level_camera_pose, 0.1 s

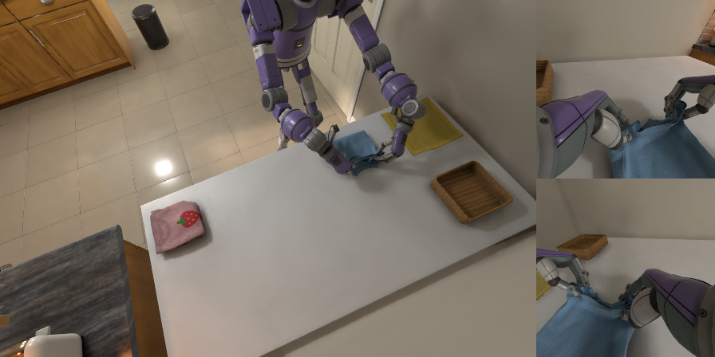R 256 976 573, 49 79 37, 45 13 -88, 0, tips 14 43 122, 27 53 125, 4 57 125, -13 50 122. L 374 976 605, -63 78 0, -16 -13 98, 0, tips 13 -41 123, 21 -55 126, 3 -54 126, -13 -48 121. Base. Camera 1833, -8 88 47, 100 9 0
R564744393549579537545513412000t500500500i500500500m500500500r500500500 L593744401437578500484487598000t500500500i500500500m500500500r500500500 B500500500

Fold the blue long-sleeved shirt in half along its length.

R564746392549579536545512412000t506530484i493483491m501488494 L594746401437578499484488598000t506466482i498524488m502512494r500499501
